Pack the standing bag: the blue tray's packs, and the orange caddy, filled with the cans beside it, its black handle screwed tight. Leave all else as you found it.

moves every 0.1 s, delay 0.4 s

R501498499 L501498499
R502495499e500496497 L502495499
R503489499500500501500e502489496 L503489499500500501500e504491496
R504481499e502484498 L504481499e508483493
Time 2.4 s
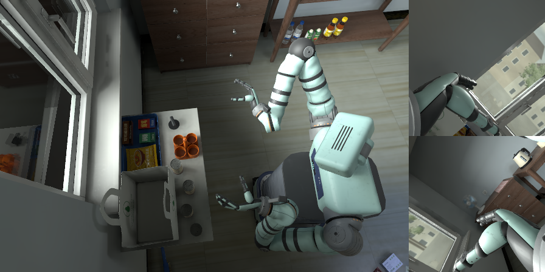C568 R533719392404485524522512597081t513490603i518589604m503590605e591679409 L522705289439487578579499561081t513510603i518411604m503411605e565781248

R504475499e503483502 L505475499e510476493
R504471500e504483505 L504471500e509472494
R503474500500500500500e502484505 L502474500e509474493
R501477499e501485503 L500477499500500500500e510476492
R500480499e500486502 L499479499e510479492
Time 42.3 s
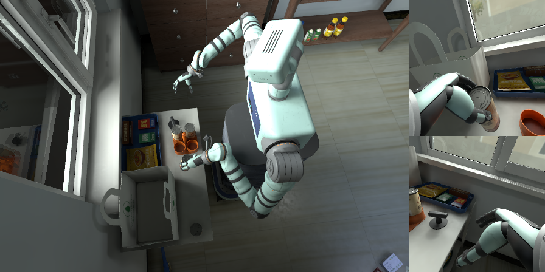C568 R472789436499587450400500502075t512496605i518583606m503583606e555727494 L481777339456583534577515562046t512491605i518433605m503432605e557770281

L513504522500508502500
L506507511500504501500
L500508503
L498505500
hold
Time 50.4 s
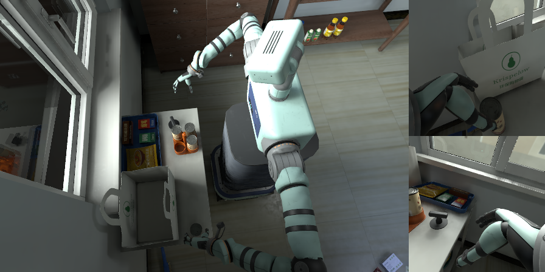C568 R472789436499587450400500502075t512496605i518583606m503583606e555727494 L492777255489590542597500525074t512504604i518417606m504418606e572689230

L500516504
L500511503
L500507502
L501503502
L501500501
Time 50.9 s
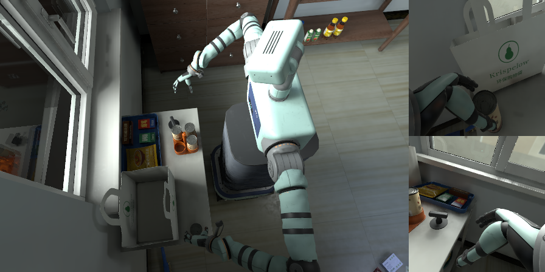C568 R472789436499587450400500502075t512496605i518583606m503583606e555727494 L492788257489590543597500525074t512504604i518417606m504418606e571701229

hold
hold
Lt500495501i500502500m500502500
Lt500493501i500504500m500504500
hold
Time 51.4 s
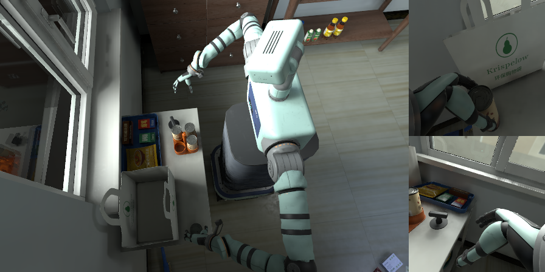C568 R472789436499587450400500502075t512496605i518583606m503583606e555727494 L491792258489590542597500525074t512504604i518417606m504418606e571704230

Li500504500m500504500
Lt500497500i500504500m500504500
Lm500504500
Lt500497500i500504500m500504500
Lt500497500i500504500m500505500
Li500504500m500505500
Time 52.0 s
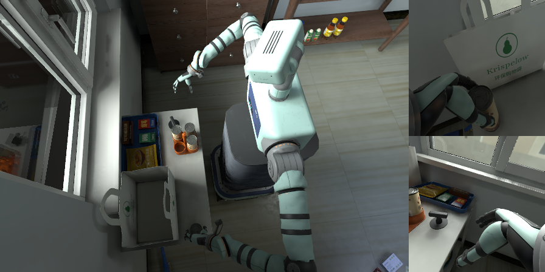C568 R472789436499587450400500502075t512496605i518583606m503583606e555727494 L491792258489590542597500525062t512497605i518423606m504423606e571704230

Lt500497500i500504500m500505500
Li500504500m500505500
Lt500497500i500504500m500502500
Lt500502500i500504500m500500499
Lt501495500m500503499
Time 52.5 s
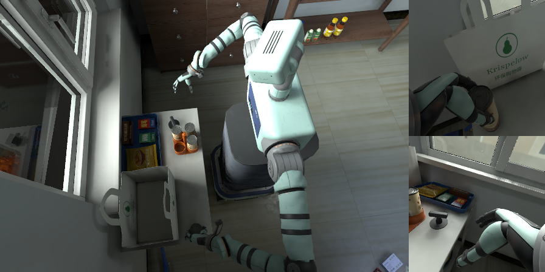C568 R472789436499587450400500502075t512496605i518583606m503583606e555727494 L491792258489590542597500525051t512493605i518429606m504430606e571704230

Lt501483498i500510499m500507498
Lt502470494i499517497m500511498
L501497500t502469493i499519496m500511498
L501488500t502468492i499522495m500514497
L501478500
L501470500
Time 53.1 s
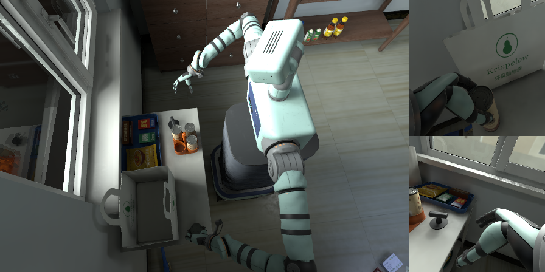C568 R472789436499587450400500502075t512496605i518583606m503583606e555727494 L491792258489590542597500525047t513491605i518432606m504431605e571704230

L501468502
L501476506501503499500
L502487510501506498500
L501491510501507498500
L502491511501507498500e484482503
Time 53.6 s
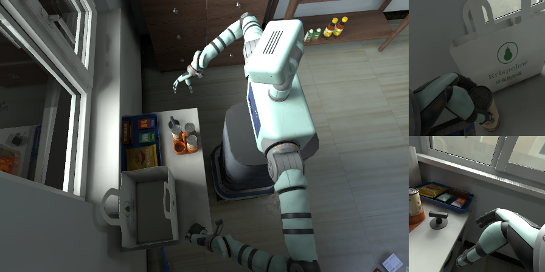C568 R472789435499587450400500502075t512496605i518583606m503583606e555727494 L491782257489590542597500525046t512491605i518433605m503432605e572693230

L503488516501506498500e486481503
L503487522501506498500e489484503
R501498501499500500500 L502487524501507497500
L502487528501507497500e489492503
R501499500 L500482537501509497500e491497502
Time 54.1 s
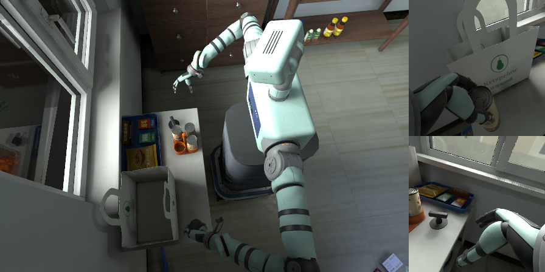C568 R472790435499587450400500502075t512496605i518583606m503583606e555727494 L492776263497589545599497514046t512491605i518433605m503432605e564683231

L498480545501510497500
L495479548502510497500
L493480549502509497500
L491481549501508497500
L489483549501508497500
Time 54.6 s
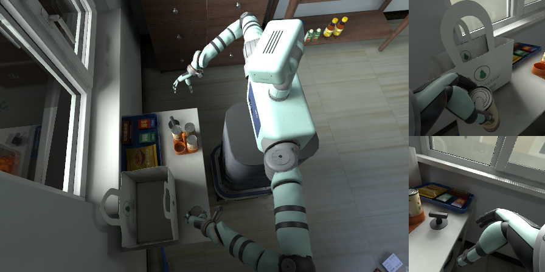C568 R472789435499586450400500502075t512496605i518583606m503583606e555727494 L492768279508589546600491500046t512491605i518433605m503432605e559679232

L486485548502508497500
L484487548502508498500
L482489547501508498500e452499521
L481492547501507498500e451498527
L479495546502507498500
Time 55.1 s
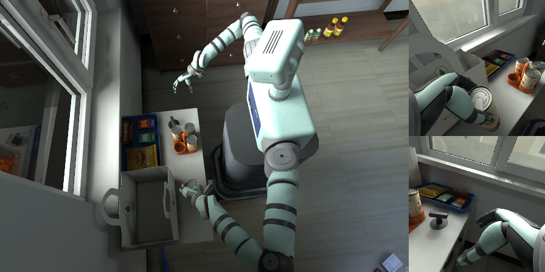C568 R472789436499586450400500502075t512496605i518583606m503583606e555727494 L487759306521587545598485483046t512491605i518433605m503432605e540680235

L476498545502507498500
L474502544501507498500
L474507542501507498500
L474512540502507498500
L475518536502507499500
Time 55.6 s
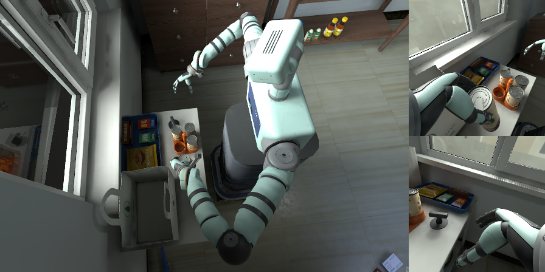C568 R472789436499586450400500502075t512496605i518583606m503583606e555727494 L476756332532584543593481469046t512491605i518433605m503432605e514680251

L479525530501506499500
L485530523501505499500
L494530514502504499500
L502525506501503500500
L506518500
